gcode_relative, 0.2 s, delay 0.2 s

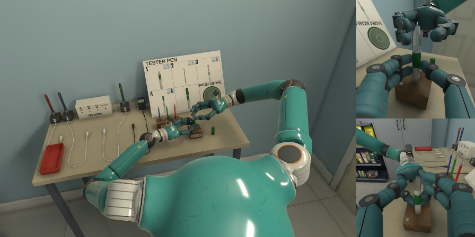R 570 -65 123, -14 97 -18, 99 15 0, 27, tips 0 -23 146, 12 22 147, -12 21 147. L 569 -49 72, 34 -94 -5, -94 -34 0, 8, tips 0 14 146, 12 -11 146, -12 -11 146. Base. Camera -361 136 863, 78 -10 -62, -17 -98 -6

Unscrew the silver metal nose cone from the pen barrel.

T1 G91 G1 X-0.5 Y-0.4 Z0.8 A-1.3 B0.5 C-3.5 S24.7
T2 G91 G1 X0.0 Y0.0 Z0.0 A0.0 B0.0 C0.0 S0.0
T2 M100 (thumb) 0.0 1.2 0.1
T2 M100 (index) 0.0 -1.0 0.0
